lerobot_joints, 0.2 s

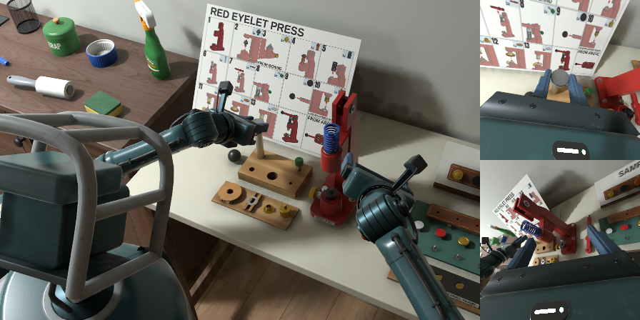R joints 70 48 -68 114 46 -49 -113, 570 -96 1048, 74 48 -47, 30 -86 -41, 100. L joints 43 40 -42 100 20 -65 -135, 633 253 939, 82 3 -58, 4 -100 0, 33. Torso joints 380. Base. Camera -99 -454 1877, 48 51 -72, 65 -75 -10
{"right_j1.pos": 70.4, "right_j2.pos": 48.0, "right_j3.pos": -67.9, "right_j4.pos": 113.6, "right_j5.pos": 46.1, "right_j6.pos": -48.7, "right_j7.pos": -113.4, "right_grip.pos": 91, "left_j1.pos": 42.8, "left_j2.pos": 40.3, "left_j3.pos": -41.9, "left_j4.pos": 99.6, "left_j5.pos": 20.3, "left_j6.pos": -64.7, "left_j7.pos": -134.9, "left_grip.pos": 30, "t1.pos": 380.4, "forward.pos": 0.0, "left.pos": 0.0, "turn_left.pos": 0.0}

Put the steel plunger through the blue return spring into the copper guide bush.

{"right_j1.pos": 70.4, "right_j2.pos": 48.1, "right_j3.pos": -67.9, "right_j4.pos": 113.7, "right_j5.pos": 46.2, "right_j6.pos": -48.7, "right_j7.pos": -113.3, "right_grip.pos": 91, "left_j1.pos": 47.6, "left_j2.pos": 40.6, "left_j3.pos": -41.1, "left_j4.pos": 102.1, "left_j5.pos": 24.0, "left_j6.pos": -70.4, "left_j7.pos": -136.2, "left_grip.pos": 23, "t1.pos": 380.5, "forward.pos": 0.1, "left.pos": 0.0, "turn_left.pos": 0.0}
